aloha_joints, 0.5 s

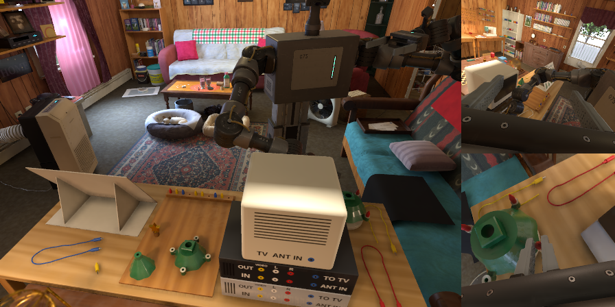R joints 64 31 -94 98 -32 -25 -99, 549 -58 868, 36 52 -78, 83 -57 0, 12. L joints 78 54 -35 138 -41 15 -65, 382 98 1391, 12 -98 -14, -99 -12 0, 110. Torso joints 815. Camera 1217 -547 1600, -83 13 -54, 17 98 -3
[1.364, 0.950, -0.607, 2.407, -0.707, 0.255, -1.131, 1.00, 1.116, 0.533, -1.643, 1.711, -0.562, -0.430, -1.731, 0.11, 0.815]

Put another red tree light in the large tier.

[1.364, 0.950, -0.607, 2.407, -0.707, 0.255, -1.131, 1.00, 1.106, 0.520, -1.678, 1.674, -0.514, -0.419, -1.755, 0.07, 0.815]
